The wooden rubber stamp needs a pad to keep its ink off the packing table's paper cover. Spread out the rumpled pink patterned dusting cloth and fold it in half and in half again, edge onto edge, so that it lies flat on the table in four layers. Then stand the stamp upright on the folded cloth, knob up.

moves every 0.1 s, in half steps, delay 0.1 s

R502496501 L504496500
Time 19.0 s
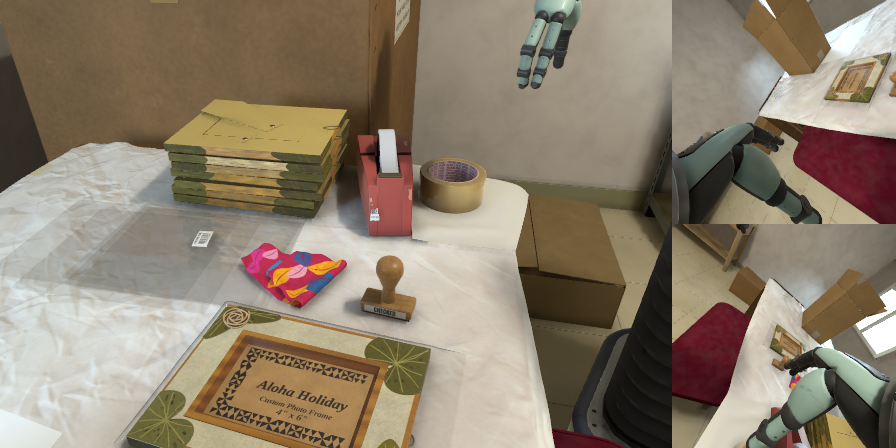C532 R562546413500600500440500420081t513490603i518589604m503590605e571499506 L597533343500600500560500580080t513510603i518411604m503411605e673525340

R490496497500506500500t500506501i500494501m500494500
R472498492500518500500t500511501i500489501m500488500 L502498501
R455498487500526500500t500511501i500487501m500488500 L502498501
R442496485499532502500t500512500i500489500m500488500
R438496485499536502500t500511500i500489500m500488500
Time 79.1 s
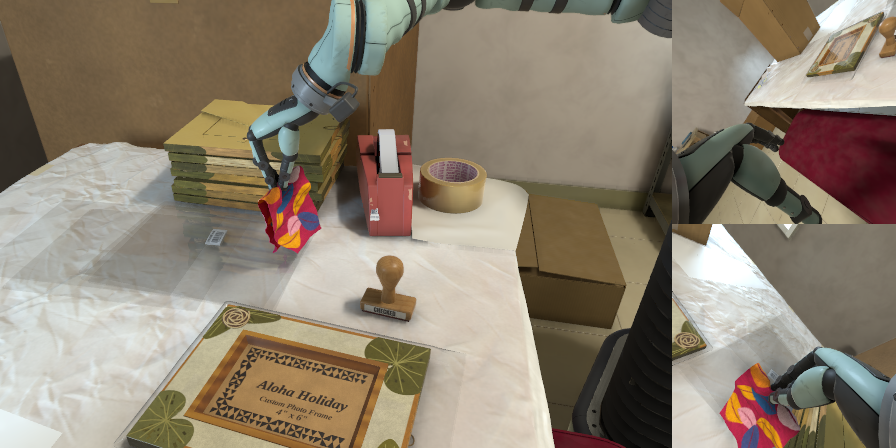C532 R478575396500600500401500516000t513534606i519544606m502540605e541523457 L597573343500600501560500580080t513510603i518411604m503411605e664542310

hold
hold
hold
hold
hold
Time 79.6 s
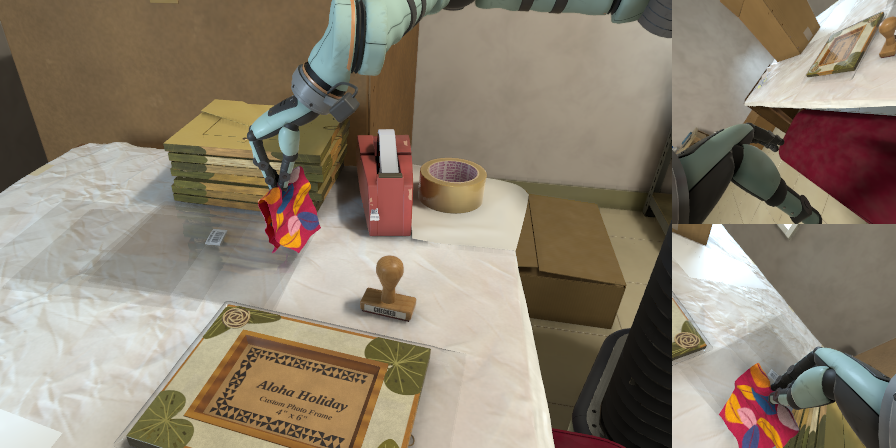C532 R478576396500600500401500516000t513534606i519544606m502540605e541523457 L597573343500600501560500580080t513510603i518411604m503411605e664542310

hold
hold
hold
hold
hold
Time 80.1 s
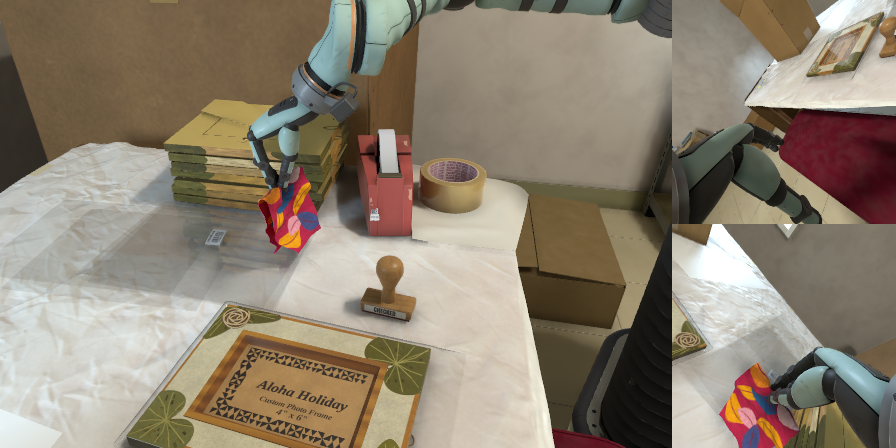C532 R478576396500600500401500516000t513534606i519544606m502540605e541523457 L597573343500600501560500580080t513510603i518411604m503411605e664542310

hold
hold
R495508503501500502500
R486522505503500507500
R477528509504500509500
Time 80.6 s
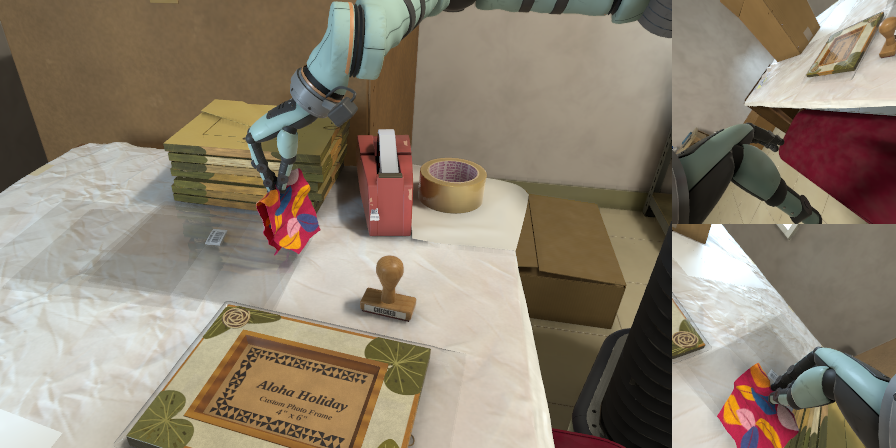C532 R477577397499600501401499516000t513534606i519544606m502540605e541523457 L597573343500600501560500580080t513510603i518411604m503411605e664542310

R473528512506500512500
R475528511505500514500
R477528511505500514500
R481526510505500514500
R486520509506500512500
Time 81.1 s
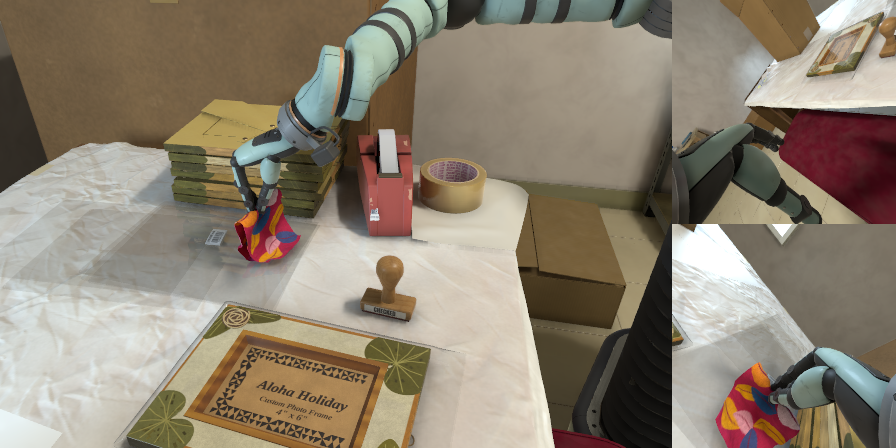C532 R469586400488599506402487516000t513534606i519544606m502540605e540529454 L597573343500600501560500580080t513510603i518411604m503411605e664542310

R495510505
hold
hold
hold
hold
R516504493501500504500
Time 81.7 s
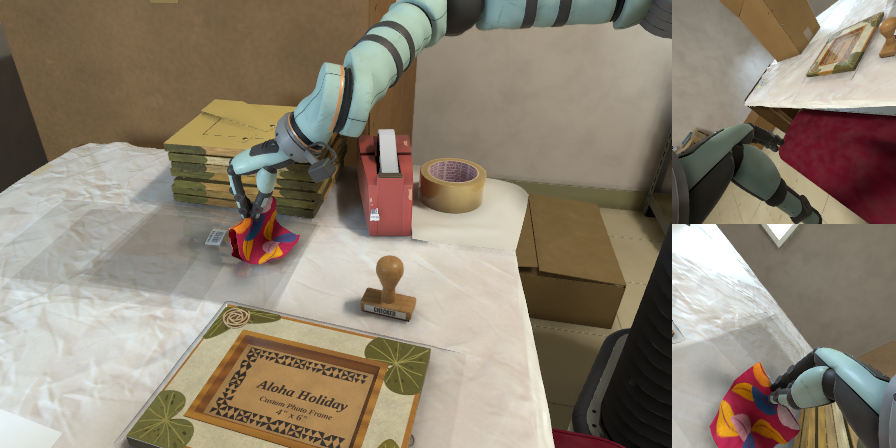C532 R468589400485598508403483515000t513534606i519544606m502540605e540531454 L597573343500600501560500580080t513510603i518411604m503411605e664542310

R529514488503500507500
R534520487503500507500
R531524489503500505500e500510492
R527526492
R520522492
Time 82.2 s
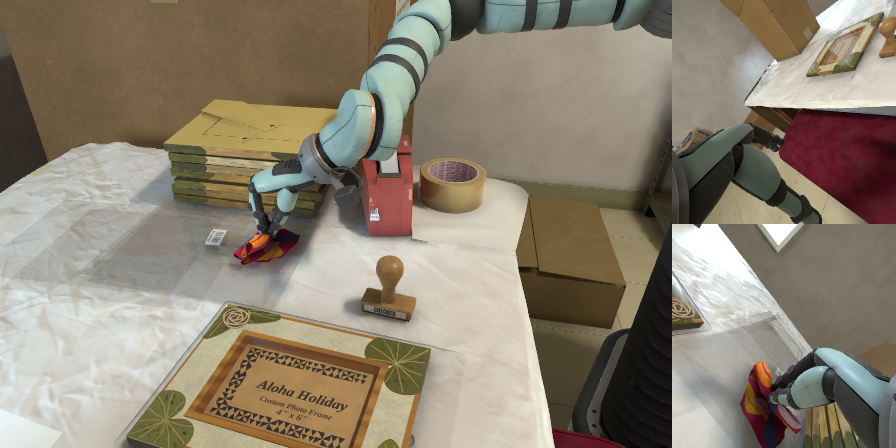C532 R474595398480597510404478515000t513534606i519544606m502540605e540533453 L597573343500600501560500580080t513510603i518411604m503411605e664542310

R513512497
hold
R504496501
hold
Ri498490496
R502496500498500500500t500505498i499499499m501505500
R504496501497500497500t499487500i500515501m500519502
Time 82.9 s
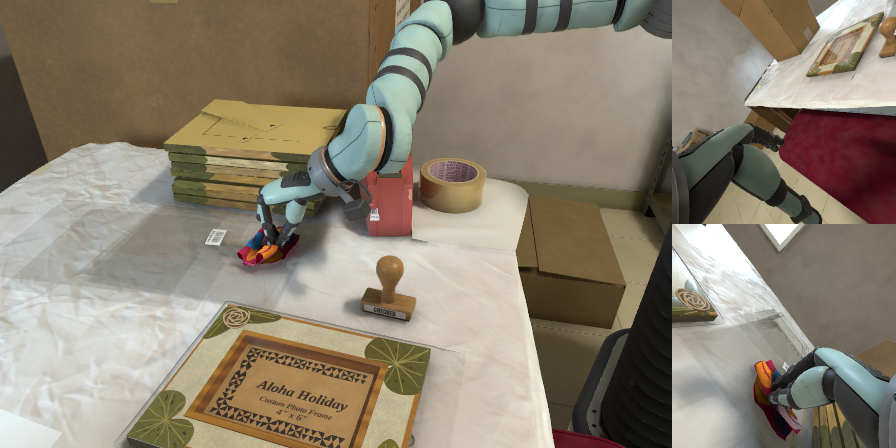C532 R476598397480598510403479515000t513534605i518544606m502540605e540534453 L597573343500600501560500580080t513510603i518411604m503411605e664542310

R510492500497500493500t500474499i500525499m501529500
R517490496496500489500t500472499i499522499
R522494493494500488500t500482499i499516499m501515499
R524498493493500488500
R520502494494500488500i500503500
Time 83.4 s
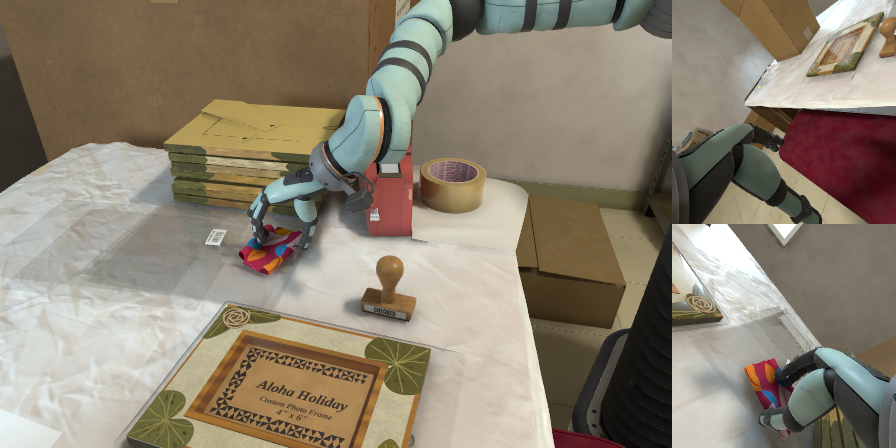C532 R479597396487599506402486516047t513510605i518568606m503569605e541533454 L597573343500600501560500580080t513510603i518411604m503411605e664542310

R515502497496498491500
R511482496497494493500
R507452497497490495500
R510424494497484493500
R516408491497478493500
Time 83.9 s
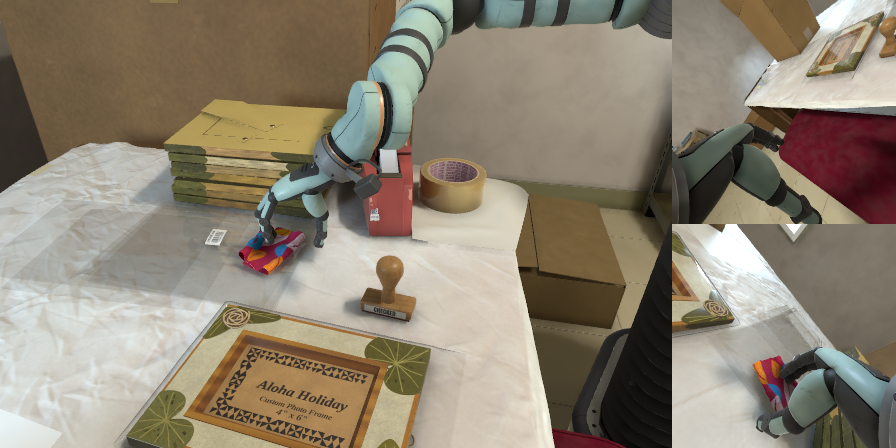C532 R482594394495600502401495512052t513507605i518571606m504571605e541530456 L597573343500600501560499580080t513510603i518411604m503411605e664542310

R525418481497476493500
R535440471499474496500
R546464461499470498500
R556482453499466498500
R565492443500464498500
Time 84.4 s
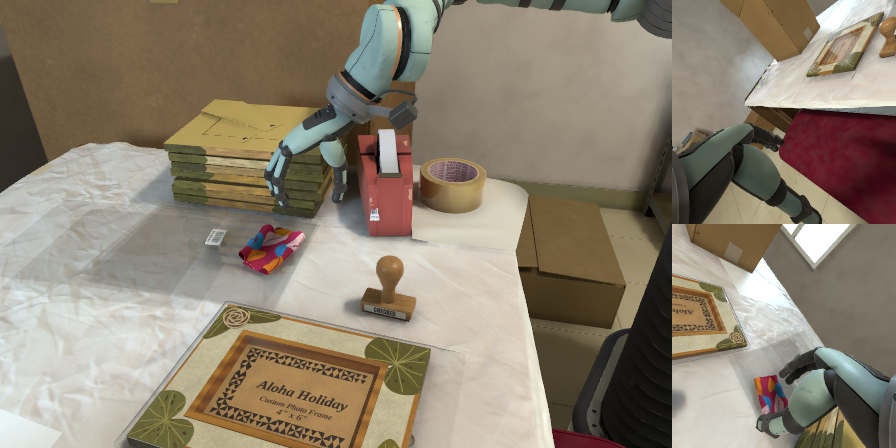C532 R490577388499600500401499488052t513507605i518571606m504571605e542521460 L597573343500600501560500580080t513510603i518411604m503411605e664542310

R572496439500464500500
R574498439500464500500
R569500440500466500500
R556498452500474500500e494510474
R541496466498482500500
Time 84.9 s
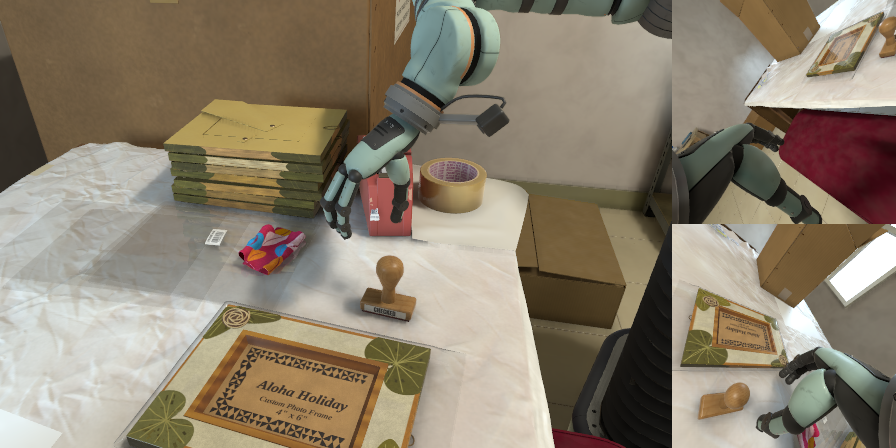C532 R510577370499600500411500454052t513507605i518571606m504571605e541524455 L597573343500600501560500580080t513510603i518411604m503411605e664542310

R522496485499490498500
hold
hold
R502498500
R502500500500498500500t500503500i500498500m500497500
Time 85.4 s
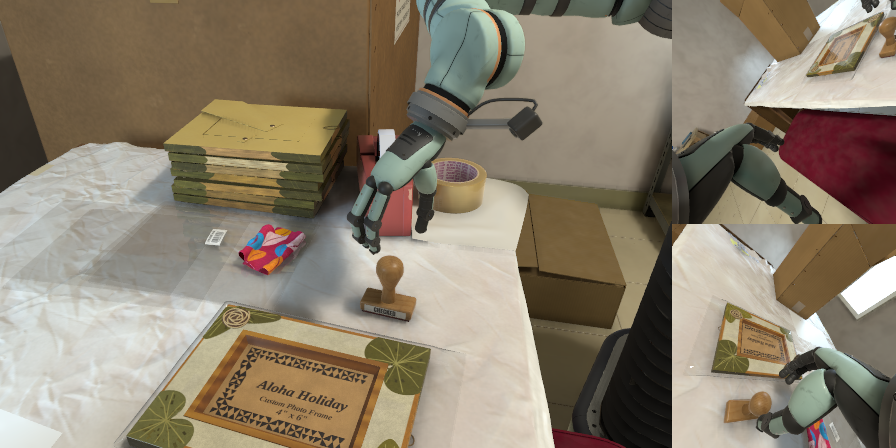C532 R513576367500600500415500448052t513507605i518571606m504571605e540524454 L597573343500600500560500580080t513510603i518411604m503411605e664542310

R501510502500488502500t500505500i500496500m500495500
R499522504500480502500
R500530502500482500500t500502500i500499500m500499500
R501532502500486500500t500507499i500496499m500498499
R502528500500490500500t500502500i500499500m500499500
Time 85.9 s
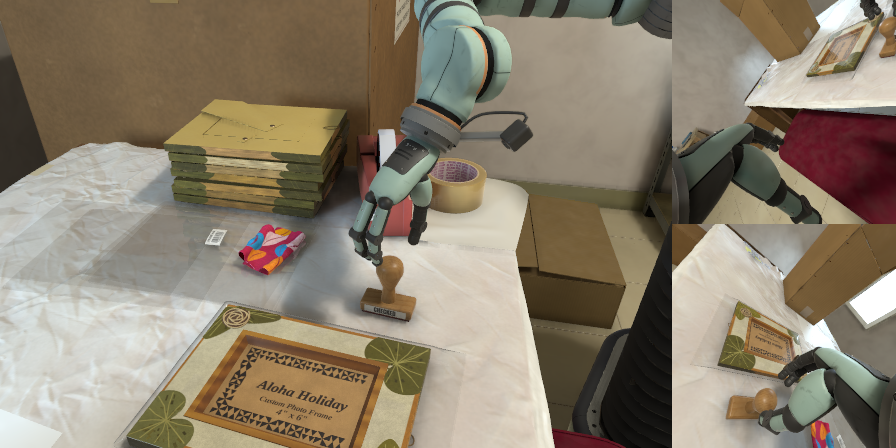C532 R513583368500600500422500438044t513511605i517568606m504567606e541527456 L597573343500600501560500580080t513510603i518411604m503411605e664542310

R502522500500492500500t500507499i500495499m500497499
R504512501t500498500i500501500m500501500
Rm500501500
hold
R502496500
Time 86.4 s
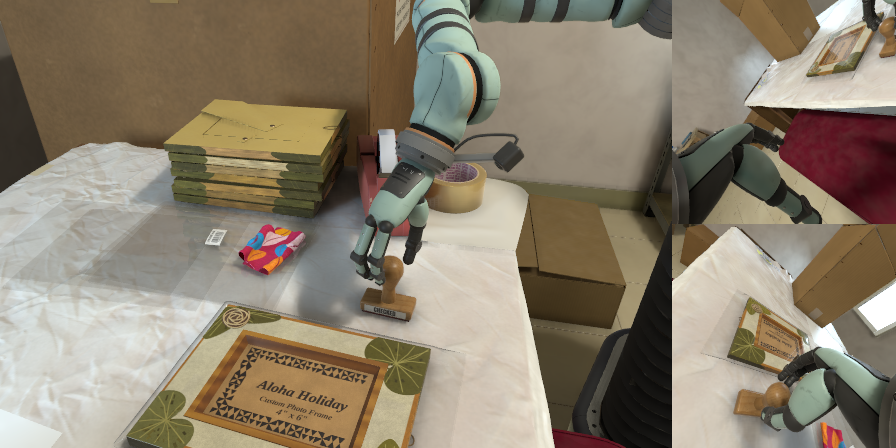C532 R513587368500600500425500434039t513514604i517566605m504566605e541528456 L597573343500600501560500580080t513510603i518411604m503411605e664542310

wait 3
R502496500
hold
hold
R502496500t500503500i500497500m500498500
R500496500t500508500i500492500m500492500
Rt500502500i500499500m500499500
Rt500507500i500497500m500498500
Rt500502500i500496500m500497500
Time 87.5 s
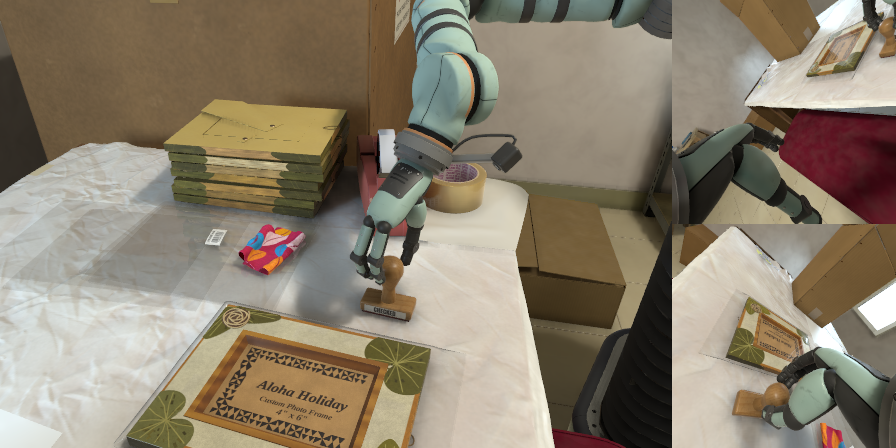C532 R512587368500600500425500434033t513517604i517563605m504563605e541528456 L597573343500600501560500580080t513510603i518411604m503411605e664542310

R504494501t500503500m500495500
R504476501t500503500i500495500m500495500
R502458500t500499500i500499500m499500500
R502452500t500506499i500496499m500499499
R504458501t501513497i500493498m500497499
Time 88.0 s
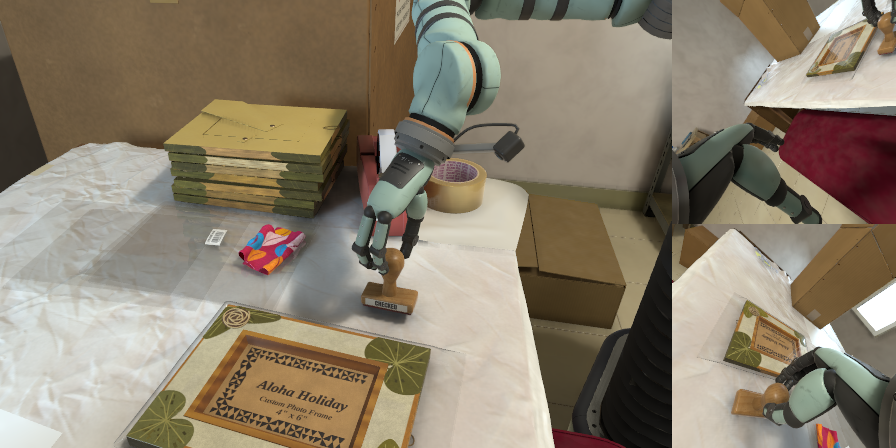C532 R512582368500600500425500434027t513519604i517558605m503559605e541525457 L597573343500600501560500580080t513510603i518411604m503411605e664542310

R504474501t501516496i500491498m500496499
Ri500491498m500496499
Rt501514496i499489497m500494498
R502496500m500493498
R501494502500502500500t502514496
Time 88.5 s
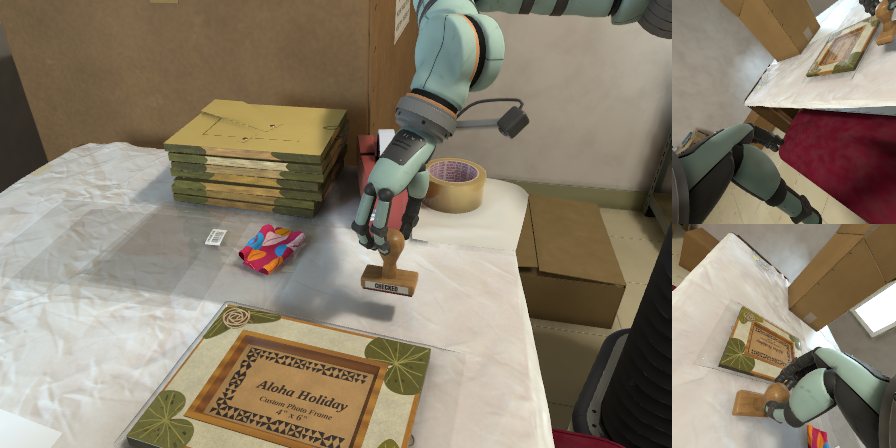C532 R512578368500600500425500434023t513522604i518557605m503558605e541524457 L597573343500600501560500580080t513510603i518411604m503411605e664542310

R491494510500512500500t502515496
R479496518500526500500
R474496523500534502500
R472496522500534502500
R472496524500536500500
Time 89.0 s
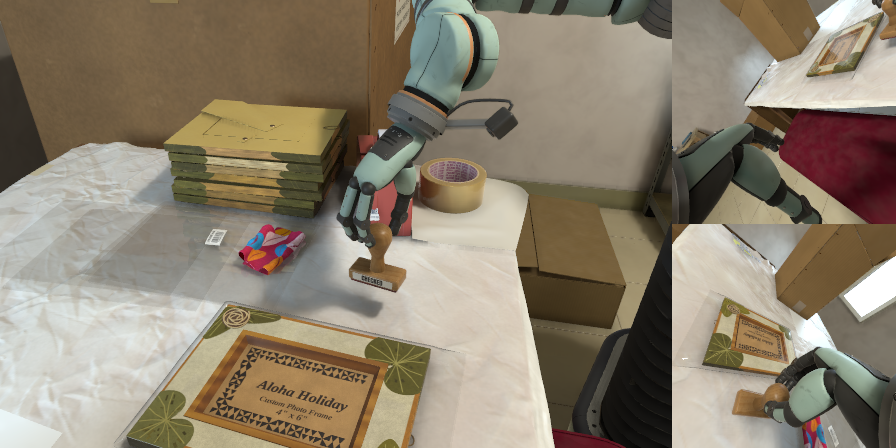C532 R507578371500600500413500450022t513522604i517556605m503558605e541524457 L597573343500600501560500580080t513510603i518411604m503411605e664542310

R472496524500536500500
R472496524502536500500
R472496524502536500500
R472496524500536502500
R472494524500536502500
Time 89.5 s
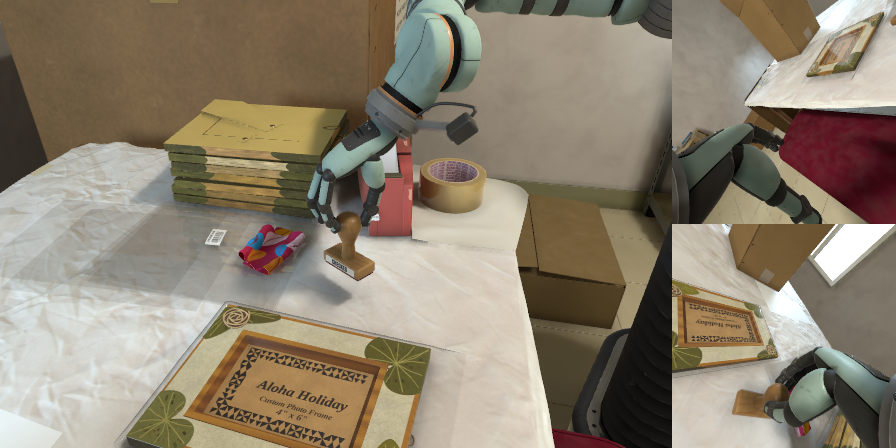C532 R500578377501600500402501479022t513522604i517556605m503558605e541524455 L597573343500600501560500580080t513510603i518411604m503411605e664542310

R472494524500536500500
R474496523500536500500
R472496524501536502500
R472496524501536502500
R472496524500536500500t500515496
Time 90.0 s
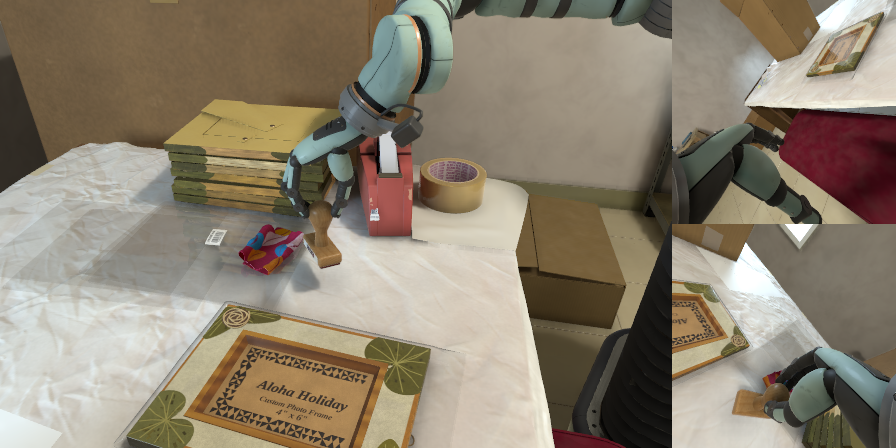C532 R490578384500600500401500517022t513522604i517556605m503558605e540526451 L597573343500600501560500580080t513510603i518411604m503411605e664542310

R472494524500536500500
R472494522502536500500
R474496523501536502500
R474496525500534502500
R471496526500534502500
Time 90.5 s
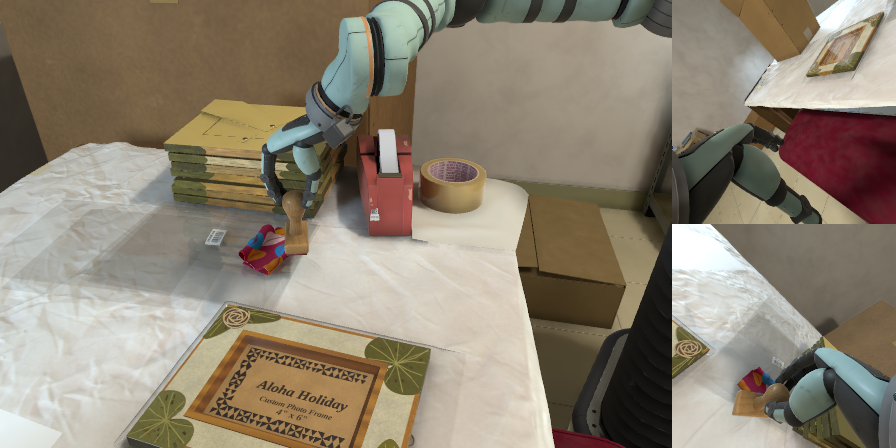C532 R483578390500600500412500547022t512522604i517556605m503558605e539527446 L597573343500600501560500580080t513510603i518411604m503411605e664542310

R472494524500536500500
R472494522500536500500
R477496519502536500500
R481498518501534502500
R487506513500522502500
